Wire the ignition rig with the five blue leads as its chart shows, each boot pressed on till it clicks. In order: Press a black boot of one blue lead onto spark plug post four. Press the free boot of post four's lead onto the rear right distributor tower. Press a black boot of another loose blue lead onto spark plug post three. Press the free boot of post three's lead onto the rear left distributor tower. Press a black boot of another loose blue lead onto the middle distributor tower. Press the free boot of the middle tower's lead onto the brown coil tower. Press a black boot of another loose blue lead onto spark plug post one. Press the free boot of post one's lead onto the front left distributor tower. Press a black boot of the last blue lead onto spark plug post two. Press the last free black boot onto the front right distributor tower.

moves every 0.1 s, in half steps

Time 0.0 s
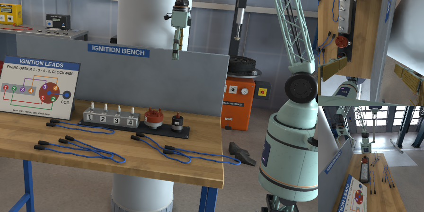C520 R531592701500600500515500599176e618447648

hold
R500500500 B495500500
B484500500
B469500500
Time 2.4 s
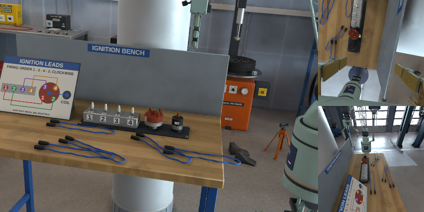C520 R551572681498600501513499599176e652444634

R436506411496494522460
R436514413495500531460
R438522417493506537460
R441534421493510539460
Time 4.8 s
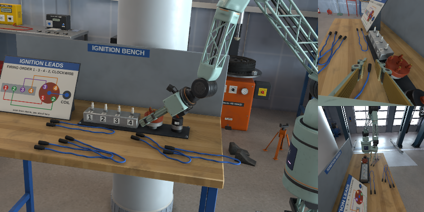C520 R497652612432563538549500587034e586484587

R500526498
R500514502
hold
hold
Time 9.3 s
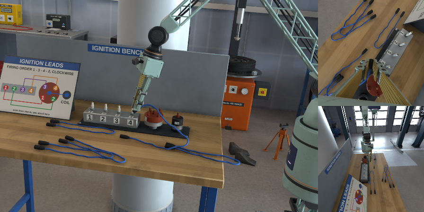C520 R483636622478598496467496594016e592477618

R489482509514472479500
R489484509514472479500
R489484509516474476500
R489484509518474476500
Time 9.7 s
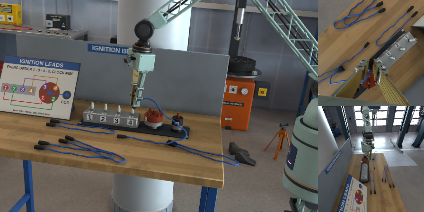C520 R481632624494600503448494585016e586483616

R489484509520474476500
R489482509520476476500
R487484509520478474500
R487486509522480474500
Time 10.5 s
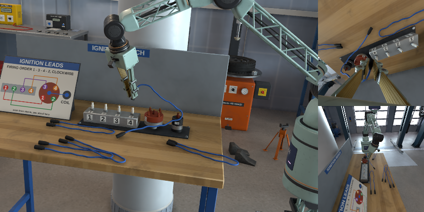C520 R477624628524592531424498565016e567505606

R484486524528490471500
R481492532528494473500
R490512539522498480500
R500534540513502487500
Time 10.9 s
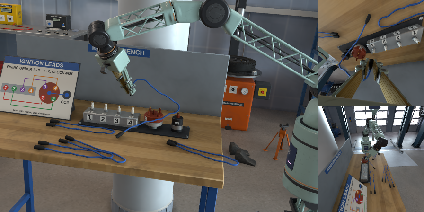C520 R473622635537581545421502562016e556524603

R509544531
R508542521
R507530511
R507520507
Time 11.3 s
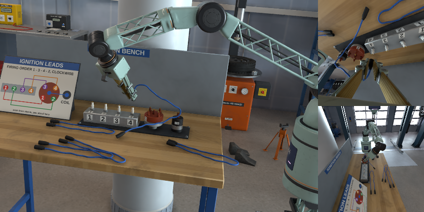C520 R475631640540578548422502562016e554529604

hold
R500502500500500500500
hold
hold
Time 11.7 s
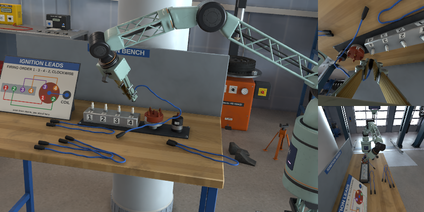C520 R475632640540579548422502562016e554528605

hold
hold
hold
hold
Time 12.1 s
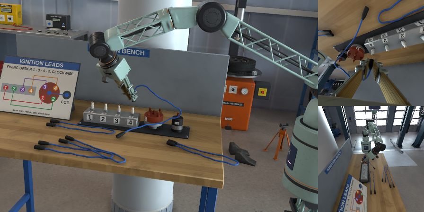C520 R475632640540578548422502562016e554529605

R498510502502500498500
R498522502
R496530500504500496500
R498526500506498495500
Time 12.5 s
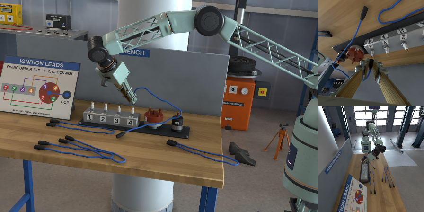C520 R475635641541577548422502563016e552533604

R498522500
R500518500
R500516500
R500518500
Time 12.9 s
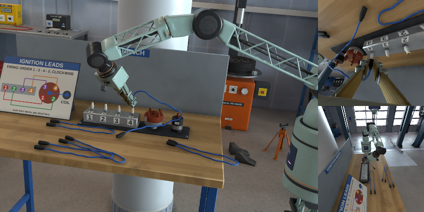C520 R475640641542576550421502562016e551536603

R500518500
R500518500
R500522502
R500522502
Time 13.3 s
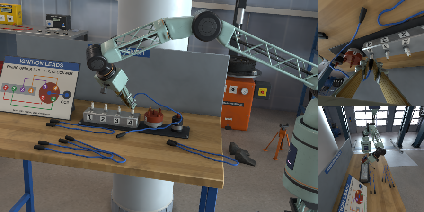C520 R475642641542575551421502562016e550538603

R500526502
R500526502
R502522502
R502522502
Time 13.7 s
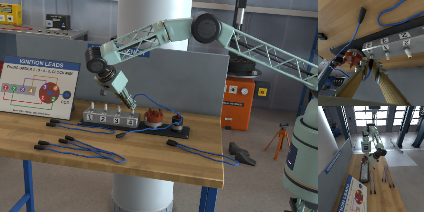C520 R475644640542575552421501562016e549540602

hold
hold
hold
R502516502
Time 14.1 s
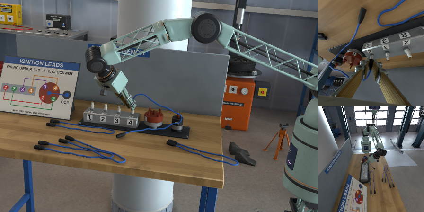C520 R475644640542575552421501562016e549540602

R502510502
R502502502
R500498502
R500496502
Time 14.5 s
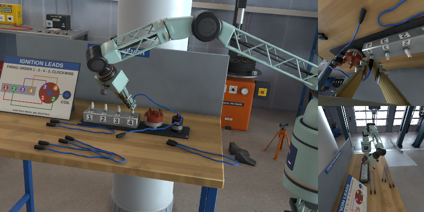C520 R475644640541576551421502562016e550538603

hold
hold
hold
R502498500500500500510
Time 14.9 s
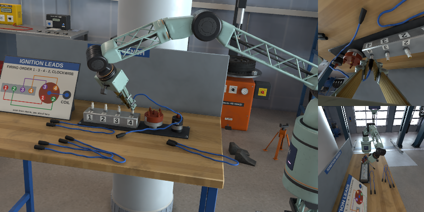C520 R475644640541576550421502562016e550538603

R502498500500500500507
hold
hold
R500500500
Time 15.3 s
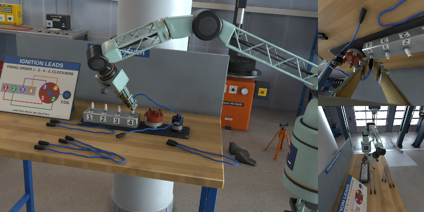C520 R475643641541576550421502562024e550537603

hold
R498496496
R493488493
R487478485
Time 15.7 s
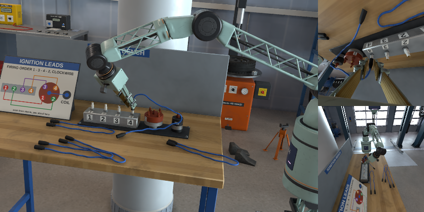C520 R474641639541576550421502562023e550537603

R482470480
R477462472
R475452464
R472444452500502500500
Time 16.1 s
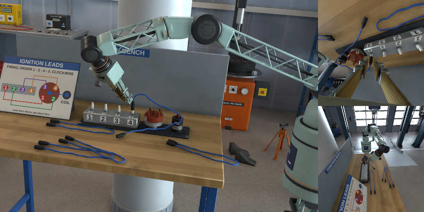C520 R469632633541577549422502562023e549540600

R470438438496504504500
R476450436491506511508
R491472441484508520500
R502496452480512524511
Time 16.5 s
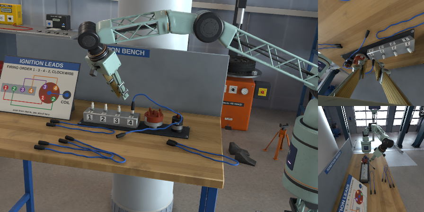C520 R465624620535584541425499566034e551538596

R510508455476514526500
R510520459472514529500
R511526465471512531500
R508532473471512533500
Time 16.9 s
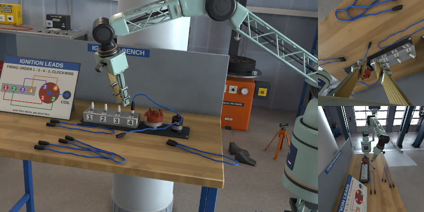C520 R467629612521595524431496573034e560517599

R504536480471514531500
R505538486471514531500
R505542491471512531500
R506542495471512531500
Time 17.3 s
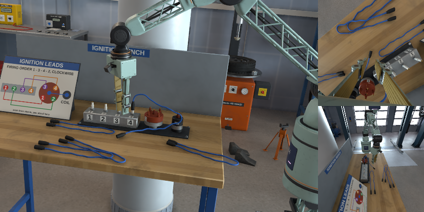C520 R468638609502600506439496579034e570501606

R504542498471512531500
R506542499474512528500
R506540501478510524500
R506542503484508520500
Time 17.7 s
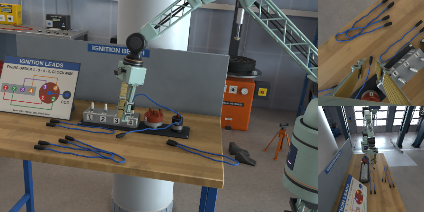C520 R468647609484598491446499584034e576493613

R507544505489506511500
R506538503493502507500
R504528502496500502500
R504514502
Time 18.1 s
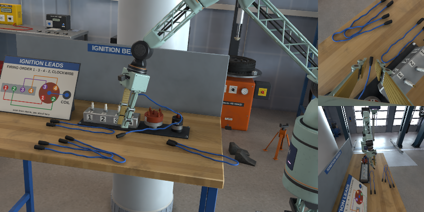C520 R470654610480597487447500585034e576494616

hold
hold
hold
R494508497
R489520495
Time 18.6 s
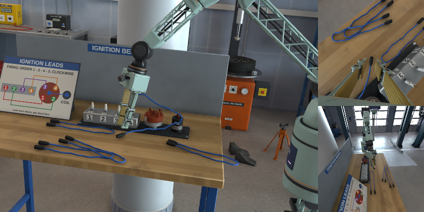C520 R469654609480597487448500585034e575495616

R485536493500502500500
R487544493
R494544497
R500534500
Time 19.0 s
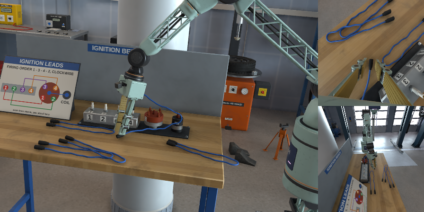C520 R467663608480597488448500586034e570501615

R502524502
R502516500
R502508500
hold
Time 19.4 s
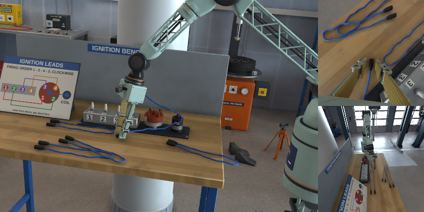C520 R467667608480597487448500586034e569503616

hold
R500500500500500500466
hold
hold
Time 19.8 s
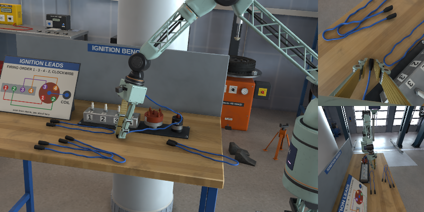C520 R467667608480597487448500586021e569503616

hold
hold
hold
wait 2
R500488502
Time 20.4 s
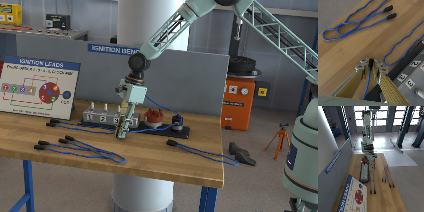C520 R467667608480597487448500586016e569503616

R502474502
R508456503502498500500
R517446507506496497500
R529444509514488497500
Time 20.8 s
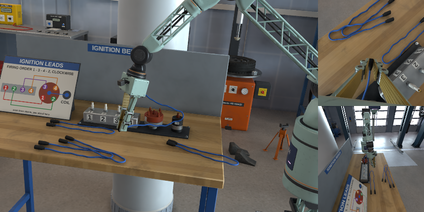C520 R470657610479597490446498584016e573497615

R535446513522480496500
R535460513528476493500
R531468513532476493500
R529478511533474493500
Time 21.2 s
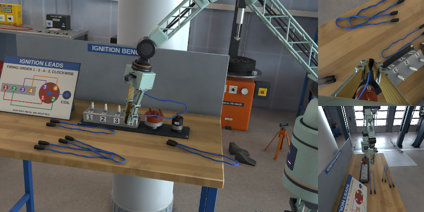C520 R477649612482598504432485572016e580488610

R529478511532474495500
R527480512532474495500
R529480511532476495500
R529482511534476495500
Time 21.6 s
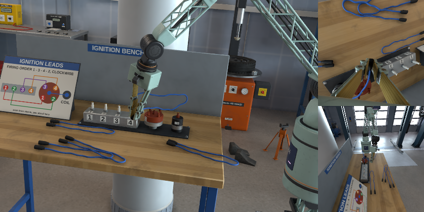C520 R482645615482597519421475555016e585484604

R531482511534474495500
R529482511532474495500
R531482511532474495500
R531484511532474495500
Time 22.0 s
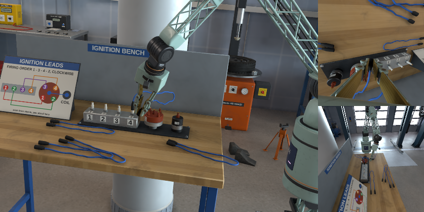C520 R489641617479591535411467532016e589480597

R529484511532476495500
R529482511532476495500
R529482513532476495500
R531482511532474495500
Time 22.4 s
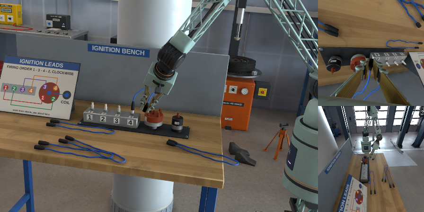C520 R496636620473582551406466504016e593477591

R531484511532474495500
R531484511532474497500
R529482511530476497500
R529482511530476495500
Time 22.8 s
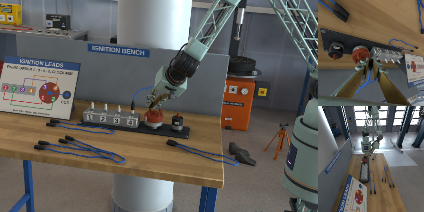C520 R502633622464572560407469482016e596475586

R529482511530476495500
R529484511530476497500
R529484511532476497500
R531484511532476495500
